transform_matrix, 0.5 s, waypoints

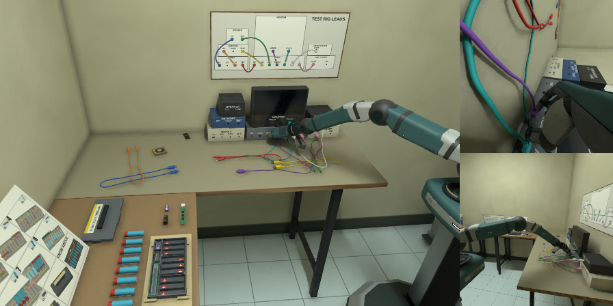R 513 -697 844, -13 -75 -65, 98 -19 3, 7, tips 17 32 107, 18 62 108, 7 45 63. Base. Camera 948 757 1633, -11 -85 -51, -99 12 2
matrix: 0.148 0.981 -0.126 0.513 0.636 -0.191 -0.747 -0.697 -0.757 0.030 -0.653 0.844; gripper: 0.007; thumb: 0.017 0.032 0.107; index: 0.018 0.062 0.108; middle: 0.007 0.045 0.063
base: 0.000 0.000 0.000

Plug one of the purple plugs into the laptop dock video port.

matrix: 0.145 0.982 -0.123 0.514 0.642 -0.188 -0.744 -0.703 -0.753 0.029 -0.657 0.843; gripper: 0.000; thumb: 0.019 0.050 0.098; index: 0.022 0.045 0.098; middle: 0.007 0.045 0.064
